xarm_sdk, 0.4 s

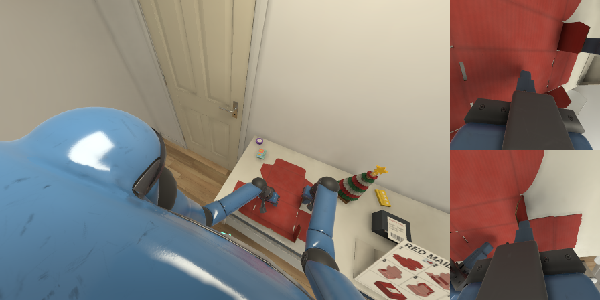R 568 -150 80, 1 2 -100, 14 -99 -2, 0. L 475 -27 41, 22 -52 -83, 3 -84 54, 0. Base. Camera 92 43 912, 48 36 -80, 60 -80 0
right.set_servo_cartesian([567.8, -149.5, 79.6, -178.9, -0.6, 8.1])
right.set_gripper_position(0)
left.set_servo_cartesian([475.5, -26.6, 40.5, 146.9, -9.9, 8.4])
left.set_gripper_position(0)
base.move(0.0, 0.0, 0.0)

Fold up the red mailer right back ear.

right.set_servo_cartesian([507.5, -106.0, 70.3, -170.8, -6.1, 8.5])
left.set_servo_cartesian([437.9, 13.0, 87.3, 161.4, -8.3, 7.9])
base.move(0.2, -0.1, 0.0)
